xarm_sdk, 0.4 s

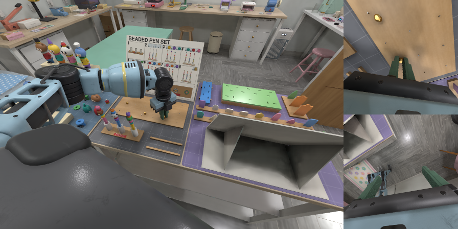R 390 -467 352, 0 0 -100, 0 -100 0, 110. L 547 291 14, -1 1 -100, 92 -39 -2, 12. Base. Head 30 48. Camera 184 39 515, 58 33 -74, 50 -87 0
right.set_servo_cartesian([389.5, -467.1, 352.1, -180.0, 0.0, 0.0])
right.set_gripper_position(850)
left.set_servo_cartesian([546.7, 291.2, 14.0, -179.1, -0.1, 66.8])
left.set_gripper_position(91)
base.move(0.0, 0.0, 0.0)
head.move(29.9, 48.1)

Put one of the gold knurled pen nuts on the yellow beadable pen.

right.set_servo_cartesian([389.5, -467.1, 352.0, -180.0, 0.0, 0.0])
left.set_servo_cartesian([536.0, 295.4, 68.7, -179.2, -0.1, 70.8])
left.set_gripper_position(71)
base.move(0.0, 0.1, 0.0)
head.move(29.7, 48.1)
